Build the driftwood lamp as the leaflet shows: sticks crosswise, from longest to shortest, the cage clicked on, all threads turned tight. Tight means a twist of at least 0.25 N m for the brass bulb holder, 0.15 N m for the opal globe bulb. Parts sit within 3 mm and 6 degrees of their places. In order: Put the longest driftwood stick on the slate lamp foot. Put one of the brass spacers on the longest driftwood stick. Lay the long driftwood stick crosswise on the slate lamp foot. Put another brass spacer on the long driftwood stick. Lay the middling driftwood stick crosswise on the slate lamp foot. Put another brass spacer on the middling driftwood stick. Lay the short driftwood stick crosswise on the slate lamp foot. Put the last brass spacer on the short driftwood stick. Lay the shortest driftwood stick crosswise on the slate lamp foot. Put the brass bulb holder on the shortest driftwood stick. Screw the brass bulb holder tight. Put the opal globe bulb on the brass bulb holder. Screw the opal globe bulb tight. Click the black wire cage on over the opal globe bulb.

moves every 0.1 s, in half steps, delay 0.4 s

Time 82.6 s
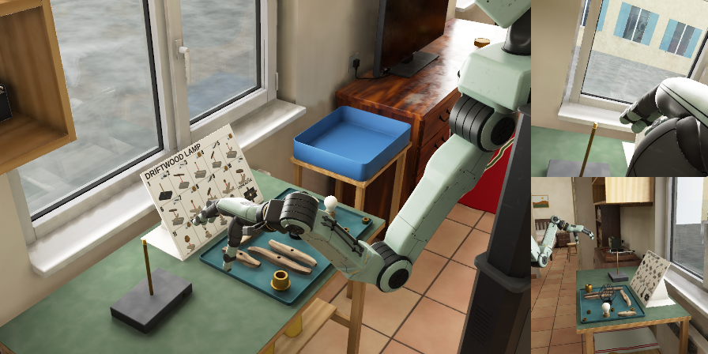C531 R470714526451587506449466579115t519487648i527625649m505626650r484626645e572736530

hold
Rm500498500
Ri497500500m500477498r500488501
Ri495500500m501448482r500451492
Ri493500499m502435455r502430465
Rm502453450r503440438
Rm502480464r504472444
Rr501494469
Rm500498492
Ri500501500m500499494
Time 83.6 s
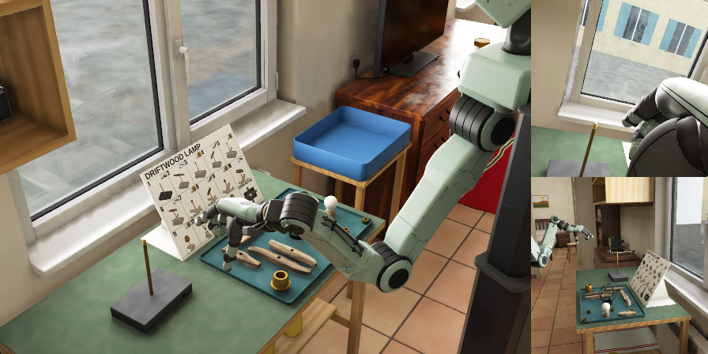C531 R470714526451587506449466579092t519487648i522623649m506573631r483577636e572736530

R502502508t500503501i500497500
R505508520498500497500t500507501i500494500
R507518544498502492500t500510501i500491500
R510528570497502490500t500511500i500490500
R514534586498502488500t500510500i500490500
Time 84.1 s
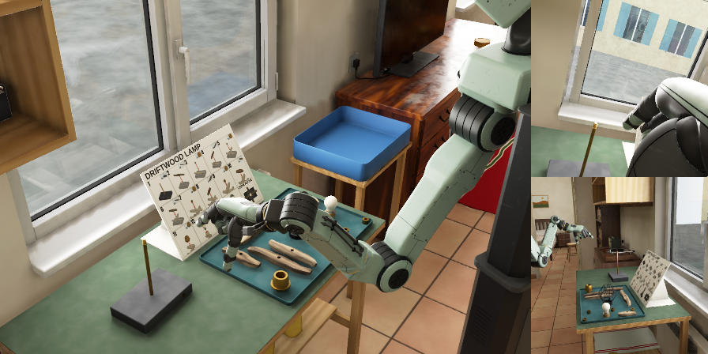C531 R470714526451587506449466579080t520487647i520621650m508552591r486548580e572736530

R516536594497502486500t500510500i500489500
R517536596497502486500t500511500i500489500
R517538596497502486500t500512500i500489500
R522538596497502486500t500511500i500489500
R528536594495502487500t500510500i500495500
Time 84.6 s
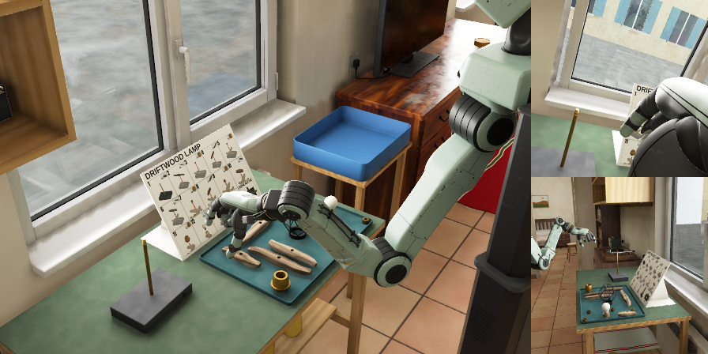C531 R473721543458591504447472580058t520502649i520606650m508552590r486548580e574739537

R534534593495502487500t500509500i500496500
R538534591496502489500t500507499i500491499m500500499r500500498
R543534588494502490500t500498500i500498500m500501500r500500499
R548532585494500490500t500499500
R554530584492500491500t500501500m500500501r500500501
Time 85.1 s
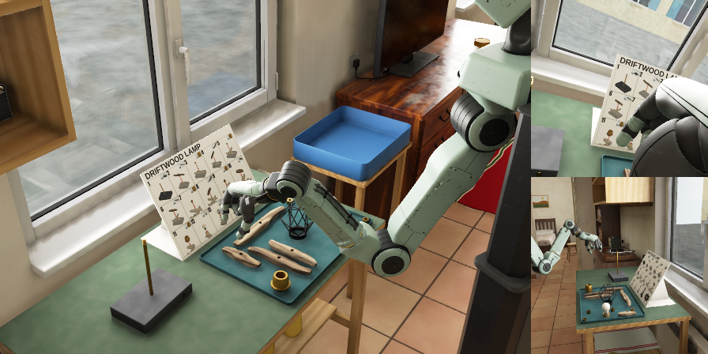C531 R479732570471596500445483582034t520518649i520591650m508552590r486548580e578742550

R558530582492500491500i499501500
R563530579492500491500
R567528577493500492500
R571526573492498493500
R577524567490498494500
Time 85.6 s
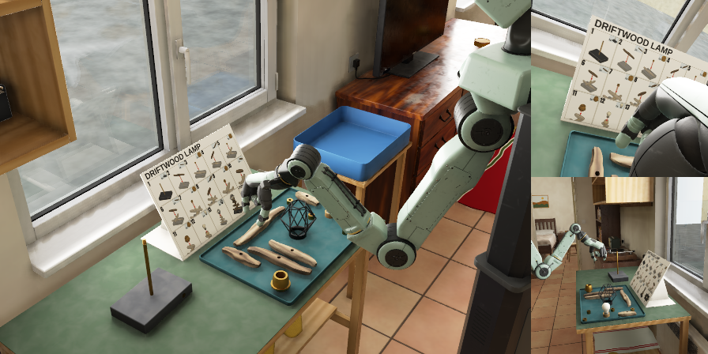C531 R493741594480598494444494583030t520522648i520589650m508553590r486548579e585745561

R581522562491498496500
R585520558492498498500
R589520553492498498500
R593516546493498499500
R596514540492498502500
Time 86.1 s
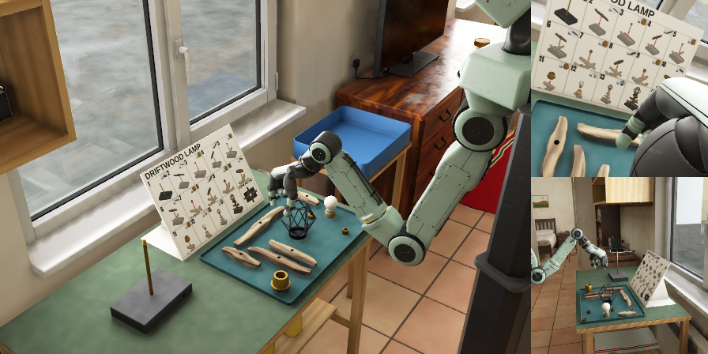C531 R512749614487598485443505582029t520523648i519589650m508552590r486548580e596748568

R599510534493498504500
R599506525496496505500
R597504517497496506500
R594502509498496508500
R589498503499498510500
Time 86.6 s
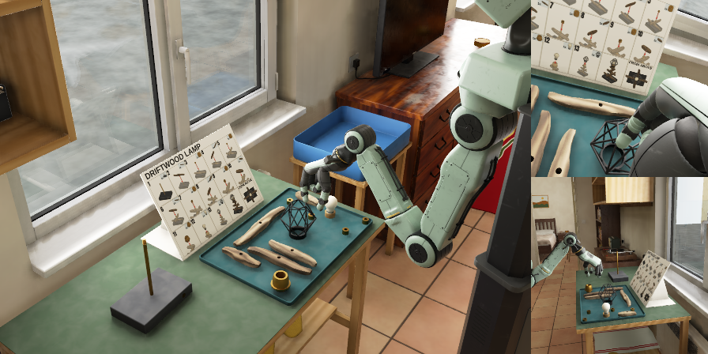C531 R538753627486596476440511580029t520523648i519589650m508552590r486548580e609751569

R584494499500498509500
R582494495500496509500
R578494493501496511500
R567494492502498508500
R549496493501498506500
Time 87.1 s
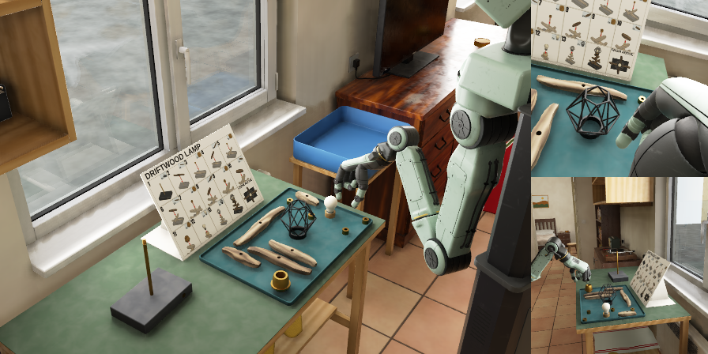C531 R564753630478594474437507578029t520523648i519589650m508552590r486548580e620752562

R528498496
hold
R501500502
hold
hold
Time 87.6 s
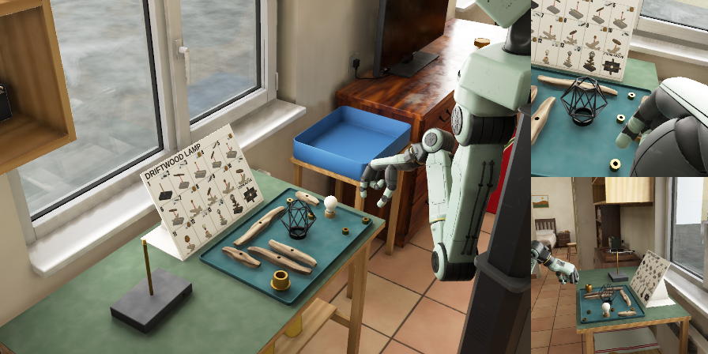C531 R581751628470592475435499576029t520523648i519589650m508552590r486548580e623753554

R492500514500498500500
R483500530498496501500
R468502557498492501500
R454504577499490503500
R440506584497488504500
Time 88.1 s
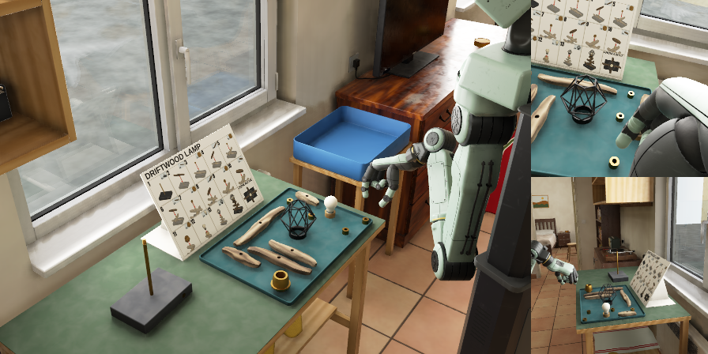C531 R582751629471592475435500576029t520523648i519589650m508552590r486548580e623753555

R431510585497488504500
R424514577499488503500
R416520568500488504500
R410524560500488504500
R408528552499488503500
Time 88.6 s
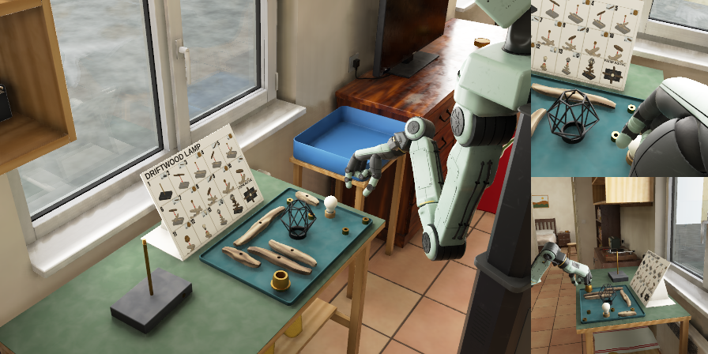C531 R572752644471591470429501570029t520523648i519589650m508552590r486548580e621751573

R404532542499490503500
R401536535500490504500
R400540526500488504500
R400542517500488504500
R398544507499490503500
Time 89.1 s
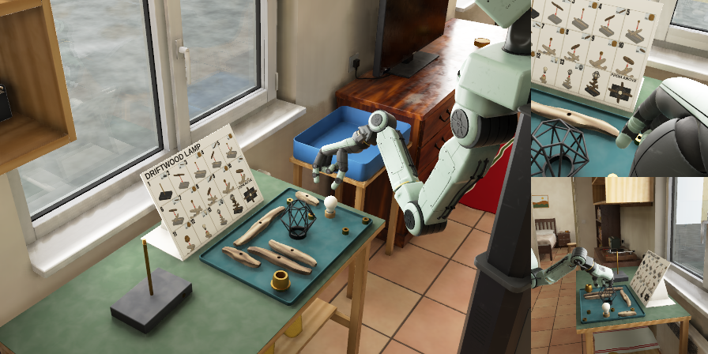C531 R546759663474589463419502559029t520523648i519589650m508552590r486548580e612745593

R400544497499490503500
R405544487500490504500
R415542484500490504500
R437532485501494502500
R460520490501498502500
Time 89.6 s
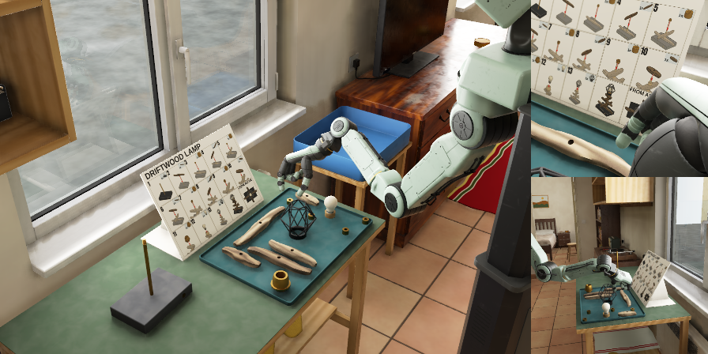C531 R521769668477587457413501550029t520523648i519589650m508552590r486548580e599737605

R481510495
hold
hold
hold
R496510493
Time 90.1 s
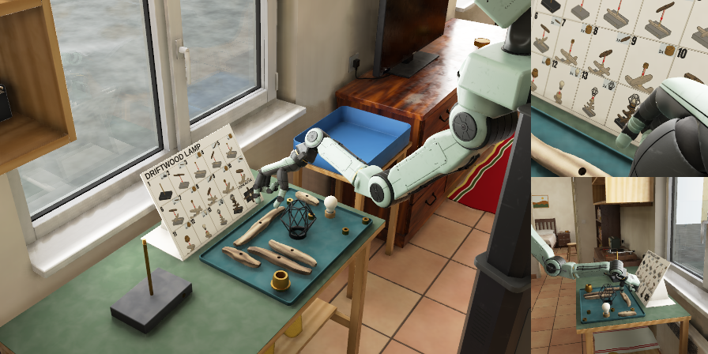C531 R501779664479586454409501542029t520523648i519589650m508552590r486548580e588730609

R489520481
R482534464
R475544456
R480548465
R488544479i500498500
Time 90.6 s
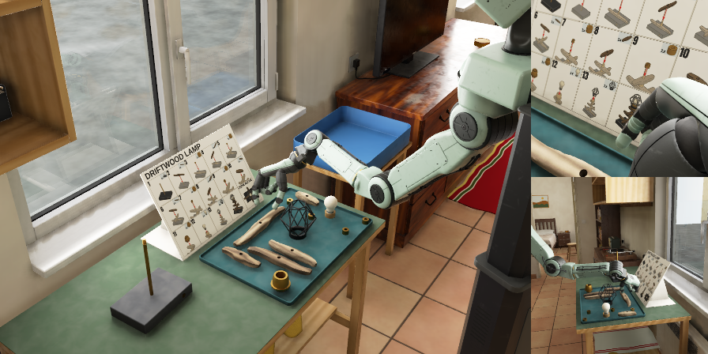C531 R500780663478586455410500543029t520523648i519589650m508552590r486548580e588731608

R496538489t499504500i500495500
R500528496
R500514500t500504500i500495500
R500504500t500503500i500495500
Rt500503500i501495500
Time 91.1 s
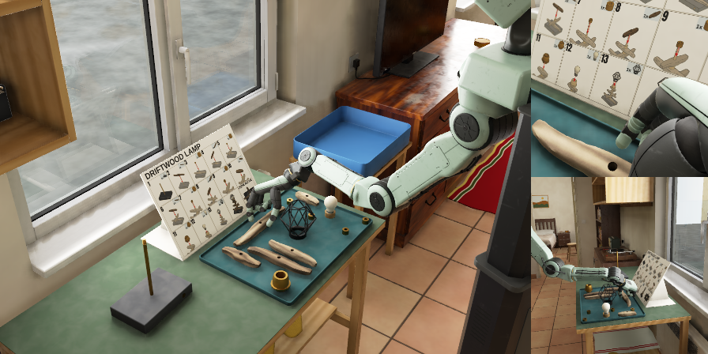C531 R495791654479587455409500542028t520523648i519589650m508552590r486548580e587733603

Rt500504500i501494500
Rt499504500i500495500
Rt499504500i500495500
Rt499505500i501494500
Rt499501500i500498500
